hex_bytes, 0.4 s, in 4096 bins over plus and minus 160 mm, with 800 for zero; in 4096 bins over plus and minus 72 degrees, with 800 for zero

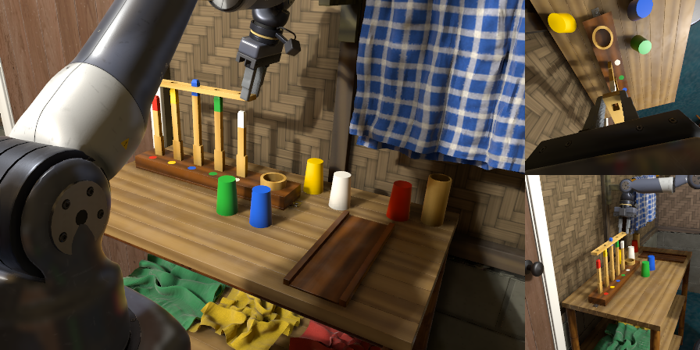R -23 223 968, -23 96 14, -51 0 -86, 29. Base. Camera 466, 1 40 92, 100 -2 0

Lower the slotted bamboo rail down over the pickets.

87080298F800800800D4B800800800
